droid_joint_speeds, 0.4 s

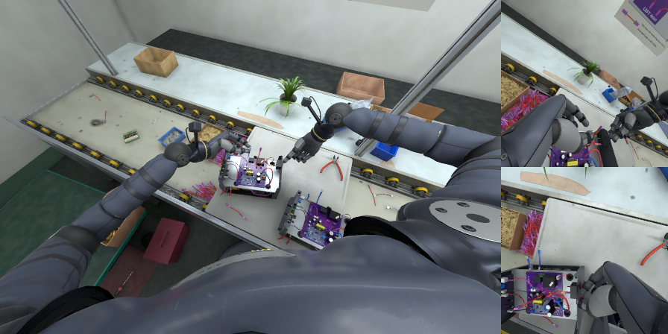R joints 50 70 -69 111 91 -64 92, 415 -223 205, -31 79 -52, 43 -37 -82, 0, tips 15 37 124, 16 56 126, 6 44 74, -10 40 66, -21 39 60. L joints 36 30 -57 106 65 -35 64, 461 -81 261, -32 -87 -38, -95 27 18, 1, tips 15 -35 124, 16 -59 125, 6 -44 73, -10 -40 65, -21 -39 59. Torso joints 760. Base. Head -13 60. Camera 115 -15 730, 49 -11 -86, -23 -97 0

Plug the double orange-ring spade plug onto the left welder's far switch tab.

[0.00, 0.00, 0.00, 0.00, 0.00, 0.00, 0.00, 1.00, 0.003, 0.027, -0.008, 0.005, -0.028, -0.009, 0.000, 0.000, -0.003, 0.000, 0.000, -0.004, 0.000, 0.000, 0.000, -0.08, -0.22, 0.06, 0.03, -0.46, -0.40, 0.78, 0.96, 0.000, 0.000, 0.000, 0.000, 0.000, 0.000, 0.000, 0.000, 0.000, 0.000, 0.000, 0.000, 0.000, 0.000, 0.000, 0.000, 0.000, 0.000, 0.000, 0.00, 0.00]
